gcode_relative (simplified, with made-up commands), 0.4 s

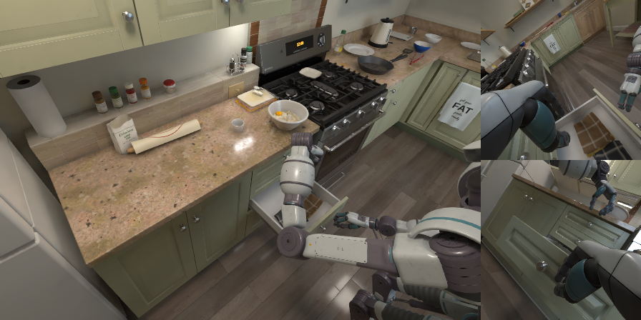R 454 -129 517, 49 24 -84, 76 36 54, 4, tips 21 46 153, 30 70 155, 6 70 155. L 700 -47 843, 1 0 -100, -2 100 0, 37, tips 21 -29 153, 30 -87 154, 6 -87 154. Base. Camera 224 844 1796, 54 -46 -71, -61 -79 4

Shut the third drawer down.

T1 G91 G1 X3.4 Y0.9 Z-10.9 A0.0 B0.0 C-0.8 S4.0
T2 G91 G1 X0.0 Y0.0 Z0.0 A0.0 B0.0 C0.0 S37.4
